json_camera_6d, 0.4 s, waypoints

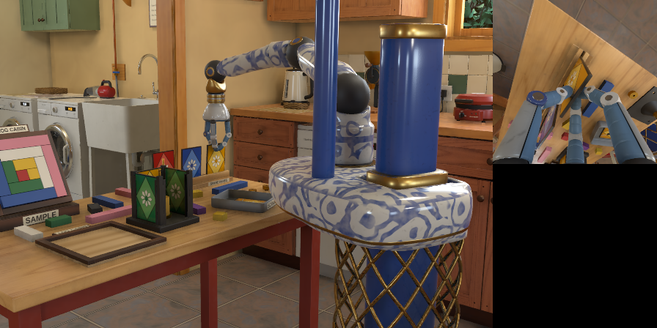R -101 -58 2002, 0 98 19, 75 13 -65, 3, tips 0 -12 146, 8 5 145, -6 5 146. Base. Camera 441, 0 -98 -19
{"arm": {"position": [-0.101, -0.058, 2.002], "rotation": [0.667, -0.139, 0.732, 0.745, 0.126, -0.655], "gripper": 0.003, "thumb": [0.000, -0.012, 0.146], "index": [0.008, 0.005, 0.145], "middle": [-0.006, 0.005, 0.146]}, "base": [0.000, 0.000, 0.000]}

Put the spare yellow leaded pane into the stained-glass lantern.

{"arm": {"position": [-0.101, -0.065, 2.001], "rotation": [0.667, -0.139, 0.732, 0.745, 0.126, -0.655], "gripper": 0.000, "thumb": [0.000, 0.001, 0.140], "index": [-0.006, -0.003, 0.136], "middle": [0.009, -0.005, 0.135]}, "base": [0.000, 0.000, 0.000]}
